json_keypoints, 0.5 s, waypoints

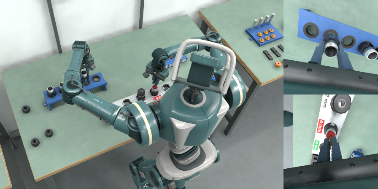R 350 -34 971, 0 0 -100, 86 50 0, 6. L 569 285 949, 0 0 -100, -9 100 0, 32. Base. Camera -480 543 2307, 49 -29 -82, -44 -90 6
{"right": {"points": [350.1, -34.7, 1091.2, 338.5, -41.0, 971.2, 361.0, -27.9, 971.2]}, "left": {"points": [569.1, 284.6, 1069.4, 566.4, 310.5, 949.5, 571.2, 259.1, 949.3]}, "base": [0.0, 0.0, 0.000]}

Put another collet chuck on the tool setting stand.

{"right": {"points": [349.8, -34.7, 1095.2, 333.1, -44.1, 975.2, 366.4, -24.8, 975.2]}, "left": {"points": [547.0, 239.8, 1139.4, 539.0, 259.6, 1019.5, 554.3, 220.3, 1019.4]}, "base": [-0.1, -0.2, 0.000]}
